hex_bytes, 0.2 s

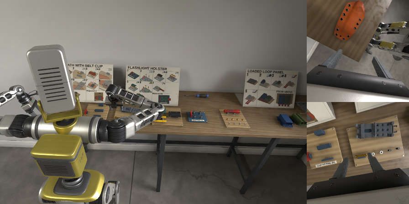R -220 822 1004, 1 94 34, 100 0 -2, 58. L -716 850 944, 41 91 -4, 28 -16 -95, 91. Base. Camera 916, 2 60 80, 100 -4 0

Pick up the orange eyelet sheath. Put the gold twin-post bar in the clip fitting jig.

8008008008008008007A28D77BC8B07E780586B2C3800800800
